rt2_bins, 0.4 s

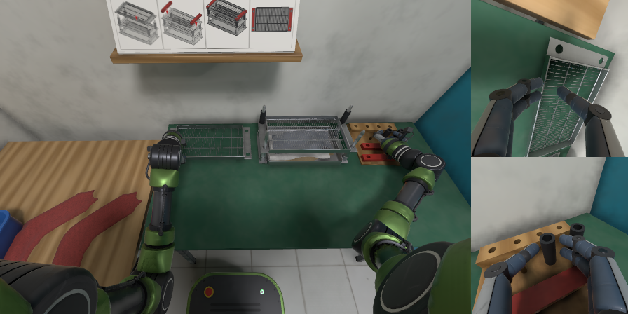R 680 -634 849, 86 -35 -37, -38 -93 0, 31, tips 0 -25 146, 12 23 146, -12 23 146. L 585 212 853, 37 5 -93, 91 14 38, 22, tips 0 20 146, 12 -18 147, -12 -19 146. Base. Head 0 55. Camera 106 -2 1509, 57 0 -82, 0 -100 0

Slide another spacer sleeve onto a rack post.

0 129 128 128 128 128 128 191 128 128 128 128 128 128 128 128 128 128 128 128 128 128 128 210 128 128 128 128 128 128 128 128 128 128 128 128 128 128
